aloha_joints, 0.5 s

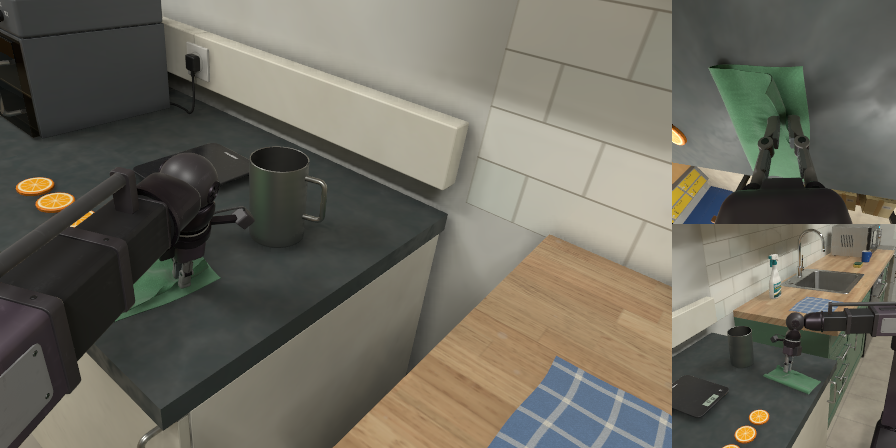R joints 64 76 68 12 -80 36, 372 -574 879, 26 -6 -96, -94 19 -27, 9. Torso joints 567. Camera -189 -206 1398, 51 -68 -53, -76 -65 9
[1.122, 0.076, 0.068, 0.214, -1.401, 0.633, 0.13, 0.567]

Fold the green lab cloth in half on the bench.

[1.131, 0.073, 0.066, 0.215, -1.402, 0.624, 0.42, 0.567]
